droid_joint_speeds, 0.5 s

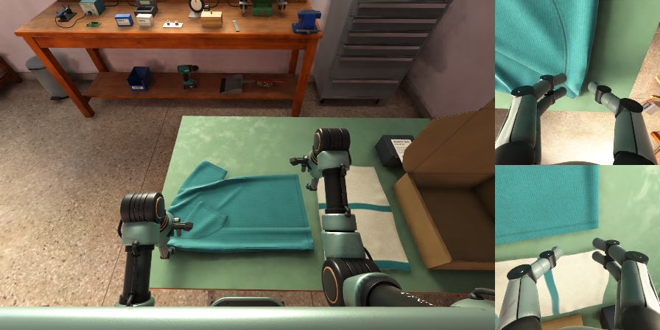R joints 16 -5 95 -5 -100 0, 537 -209 81, 18 0 -98, 98 -1 18, 45, tips 0 -32 146, 12 30 147, -12 30 147. L joints -14 -4 123 -4 -109 -3, 327 226 49, -1 0 -100, -100 1 1, 32, tips 0 25 146, 12 -24 147, -12 -24 146. Torso joints 758. Base. Head 0 54. Camera 125 0 729, 58 0 -81, 0 -100 0

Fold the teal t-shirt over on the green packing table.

[0.00, 0.00, 0.00, 0.00, 0.00, 0.00, 0.64, 0.000, 0.000, 0.000, 0.000, 0.000, 0.000, 0.000, 0.000, 0.000, -0.02, 0.06, -0.07, 0.06, 0.09, 0.04, 0.75, 0.000, 0.000, 0.000, 0.000, 0.000, 0.000, 0.000, 0.000, 0.000, 0.000, 0.000, 0.000, 0.000, 0.00, 0.00]
